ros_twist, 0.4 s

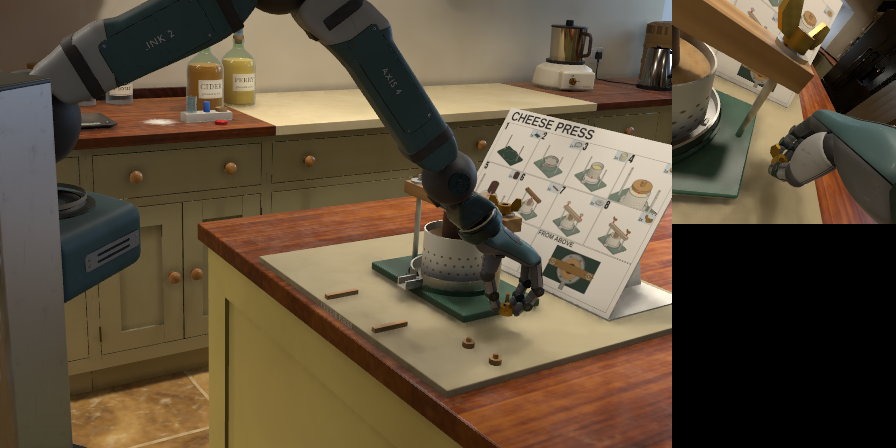R 437 -535 57, 9 4 -100, 44 -90 0, 12, tips 16 34 124, 22 60 125, 3 62 125. Base. Camera -727 -639 530, 91 29 -30, 32 -95 4

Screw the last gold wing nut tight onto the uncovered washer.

twist: {linear: {x: 0.002, y: 0.003, z: 0.224}, angular: {x: 0.00, y: 0.00, z: 0.00}}
gripper: {position: 0.000}
thumb: {thumb_x: 0.001, thumb_y: 0.004, thumb_z: -0.001}
index: {index_x: 0.000, index_y: -0.006, index_z: -0.001}
middle: {middle_x: 0.000, middle_y: 0.000, middle_z: 0.000}
cmd_vel: {linear: {x: 0.000, y: 0.000}, angular: {z: 0.000}}
